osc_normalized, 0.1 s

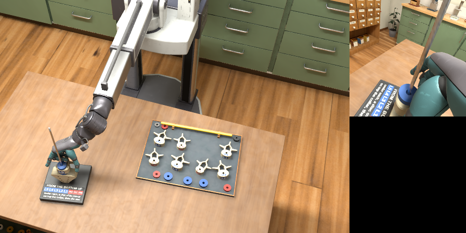R 857 -59 125, 43 1 -90, 18 -98 7, 64, tips 17 -10 122, 16 103 119, 7 36 87, -9 32 78, -18 32 69. Base. Camera 1570 564 1615, -58 -15 -80, -29 96 3

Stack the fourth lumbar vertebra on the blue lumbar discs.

[-0.020, -0.002, 0.037, 0.000, 0.000, 0.000, -0.18, 0.000, 0.019, 0.000, -0.005, -0.025, 0.005, 0.000, 0.000, 0.000, 0.000, 0.000, 0.000, 0.000, 0.000, 0.000, 0.000, 0.000, 0.000]
